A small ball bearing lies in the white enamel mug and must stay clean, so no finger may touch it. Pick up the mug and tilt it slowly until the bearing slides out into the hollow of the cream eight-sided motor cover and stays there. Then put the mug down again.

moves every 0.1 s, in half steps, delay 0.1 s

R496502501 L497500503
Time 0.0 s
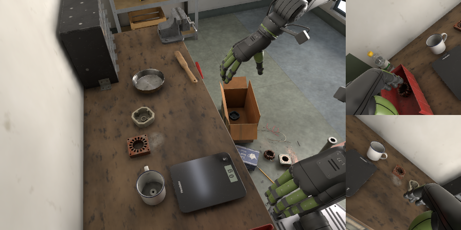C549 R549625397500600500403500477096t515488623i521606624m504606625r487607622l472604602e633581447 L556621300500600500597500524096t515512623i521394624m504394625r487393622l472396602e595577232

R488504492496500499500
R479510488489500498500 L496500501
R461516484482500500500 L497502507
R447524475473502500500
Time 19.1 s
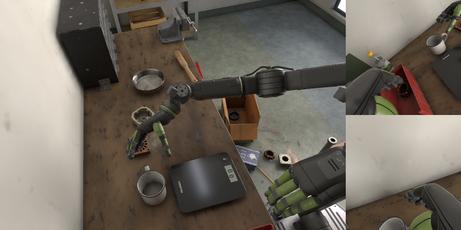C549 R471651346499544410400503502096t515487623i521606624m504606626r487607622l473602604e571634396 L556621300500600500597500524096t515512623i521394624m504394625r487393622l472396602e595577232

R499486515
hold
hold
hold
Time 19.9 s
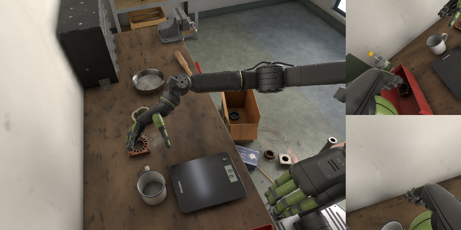C549 R471647349499544410400503502096t515487623i521606624m504606626r487607622l473602604e571633398 L556621300500600500597500524096t515512623i521394624m504394625r487393622l472396602e595577232

hold
hold
hold
hold
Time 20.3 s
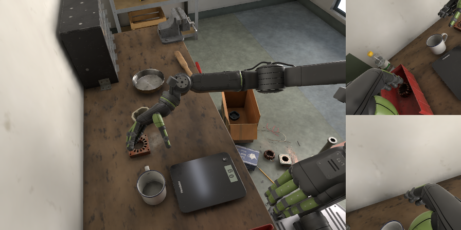C549 R471647349499544410400503502096t515487623i521606624m504606626r487607622l473602604e571633398 L556621300500600500597500524096t515512623i521394624m504394625r487393622l472396602e595577232

done
